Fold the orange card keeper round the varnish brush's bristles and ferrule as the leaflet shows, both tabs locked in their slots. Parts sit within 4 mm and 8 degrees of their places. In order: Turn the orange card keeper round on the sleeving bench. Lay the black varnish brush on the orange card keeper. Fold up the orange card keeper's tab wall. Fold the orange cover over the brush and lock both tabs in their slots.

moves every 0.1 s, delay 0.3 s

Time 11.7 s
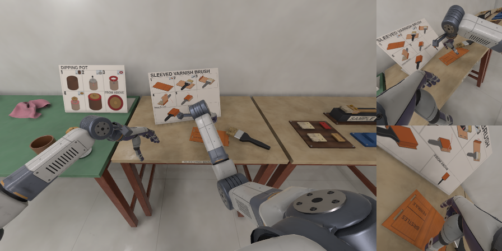C541 R525641397529596495521499598067t515491624i515603625m506543575r490540566l479539560e537629307 L456624349531594489457503410088t515504624i521401626m504402625r488401622l472401605e392589261

R500510499500493500500
R500505498500485500500
R501505497500480500500
R501505497500479500500
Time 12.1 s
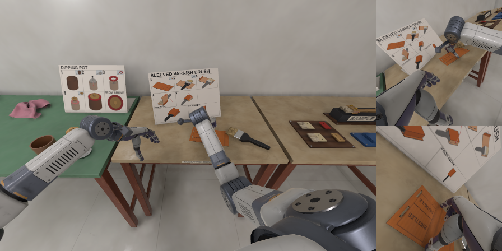C541 R525648397529596495520499598067t514491624i515603625m506543575r490540566l479539560e539631305 L456624349531594489457503410088t515504624i521401626m504402625r488401622l472401605e392589261

R500505497500480500500
R499505497500480500500t500502501i501499501
R499505497501479500500t500503501
R499505497501479500500
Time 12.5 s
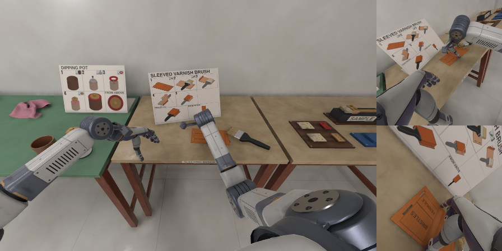C541 R524648396529596502497499600068t515490624i514603625m506543575r490540566l479539560e545633303 L456624349531594489457503410088t515504624i521401626m504402625r488401622l472401605e392589261

R498505496500479500500
R497505496500478500500t500504501
R496505497500478500500
R495505496500479501500i502501500
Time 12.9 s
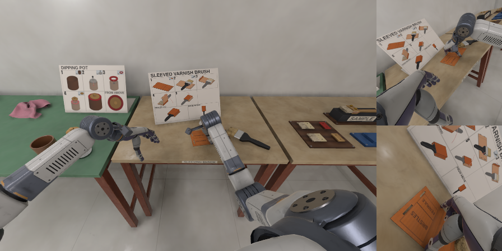C541 R523648396528596510471499596067t515490624i514601625m506543575r490540566l479539560e552633301 L456624349531594489457503410088t515504624i521401626m504402625r488401622l472401605e392589261

R495505496500479501500t500505502
R495505496500479501500i502501500
R494505496500479500500
R493505495500479500500t501505502
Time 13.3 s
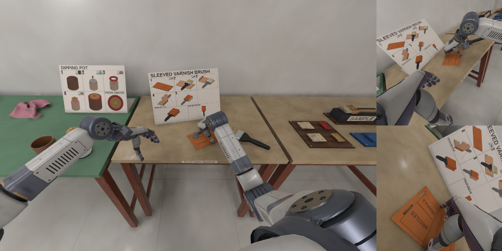C541 R521648394524595517445499584068t515490623i514601625m506543575r490540566l479539560e559632300 L456623349531594489457503410088t515504624i521401626m504402625r488401622l472401605e392589261

R492505494500479501500
R492505494500479501500i501500500
R492505493499479501500t502505502
R491505493499478501500
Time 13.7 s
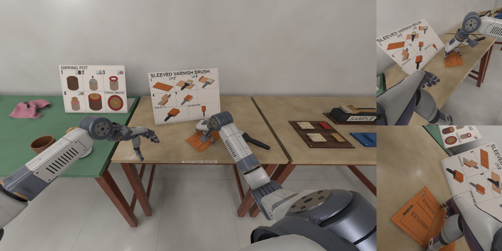C541 R518648393519595523424499565067t514491624i515602625m506543575r490540566l479539560e565630301 L456623349531594489457503410088t515504624i521401626m504402625r488401622l472401605e391589261

R490505492499479501500t503506502
R490505492500479500500
R490505491500479500500t504506502
R490505490499479500500
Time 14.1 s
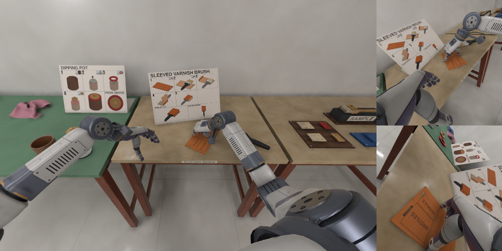C541 R515648390511595527409499542067t513490624i515601625m506543575r490540566l479539560e569628302 L456623349531595489457503410088t515504624i521401626m504402625r488401622l472401605e391589261

R489505490499479501500t504507502i502502500
R490503490499480501500
R493494493499486500500
R497485497499494500500t505507502
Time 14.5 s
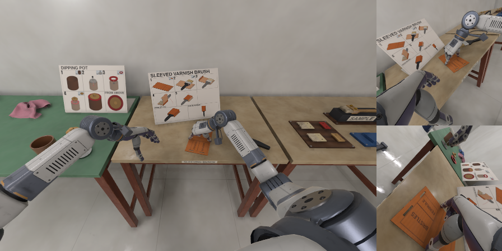C541 R511648387504595530401499515067t514490624i515601625m506543575r490540566l479539560e571625305 L456623349531595489457503410088t515504624i521401626m504402625r488401622l472401605e391589261

R502478501499501501500i499500500e499496506
R508478502498506501500t499497499i499499500
R511485503496512501500t497495498i499499500
R514493504495517501500t497495498
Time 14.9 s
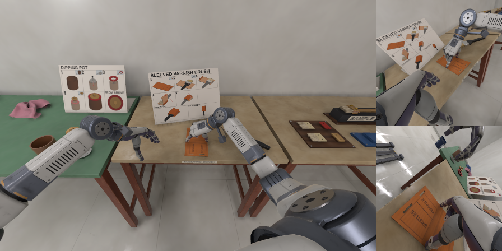C541 R508646384498596529400499496062t517496625i517603625m506543575r490540566l479539560e572623307 L456624349531594489457503410088t515504624i521401626m504402625r488401622l472401605e391589261

R516498505495520501500t498497499
R517499505495520501500t499498500
R518499505495520501500
R518499505495520501500
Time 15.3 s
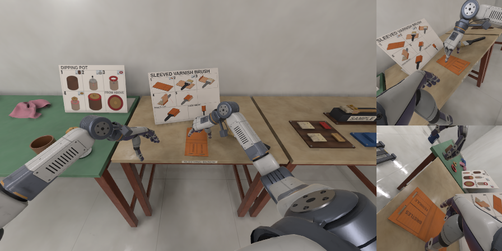C541 R512640385501597525401498511064t516493624i516602625m506543575r490540566l479539560e572622308 L456623349531594489457503410088t515504624i521401626m504402625r488401622l472401605e391589261

R518500505495520502500
R518500505495519503500
R518500505495519503500
R519499505496520503500e498505495
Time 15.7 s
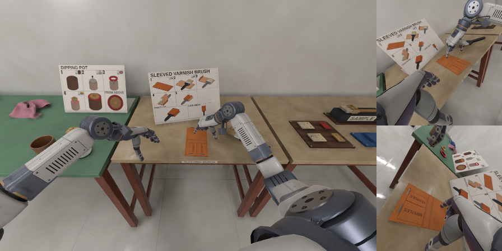C541 R520639387505598517408498538067t515491624i516602625m506543575r490540566l479539560e574623305 L456623349531594489457503410088t515504624i521401626m504402625r488401622l472401605e391589261

R519499505496520503500
R518500504496520503500
R518500504497519504500
R519500505497520504500
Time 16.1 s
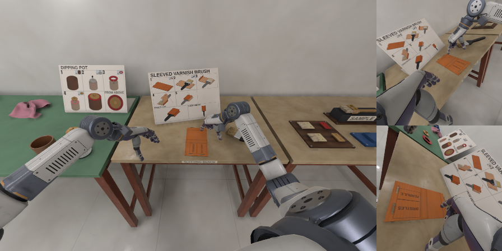C541 R527639388504600509422498562066t515491624i516602625m506543575r490540566l479539560e575624303 L456623349531594489457503410088t515504624i521401626m504402625r488401622l472401605e391589261

R519500505497520504500
R519500505497519504500
R519500504498519505500
R519499504498520505500
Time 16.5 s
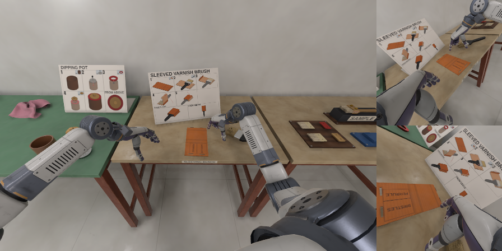C541 R534639390500600503442497581066t515491624i516602625m506543575r490540566l479539560e575626301 L456623349531594489457503410088t515504624i521401626m504402625r488401622l472401605e391589261

R519500504498520505500
R519500504499520505500
R519500504499520505500
R519500504499519505500
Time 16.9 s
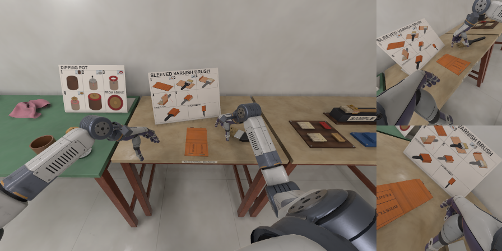C541 R542639392494600500466497594066t515491624i516602625m506543575r490540566l479539560e574628299 L456623349531594489457503410088t515504624i521401626m504402625r488401622l472401605e391589261

R519500504500519505500
R519500503500520505500
R518500503501520505500
R519500503501519505500
